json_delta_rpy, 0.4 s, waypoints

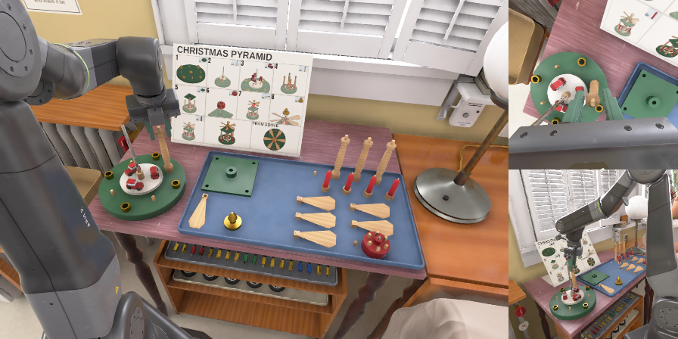R 453 253 158, 12 18 -98, 81 -59 -1, 31. Base. Camera 61 -282 643, 60 38 -70, 54 -84 1

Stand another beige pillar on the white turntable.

{"arm": {"position": {"x": -1.5, "y": -8.7, "z": 29.4}, "rotation": {"roll": 0.0, "pitch": 0.0, "yaw": -0.5}}, "base": {"forward": -0.1, "left": 0.2, "turn_left": 0.0}}
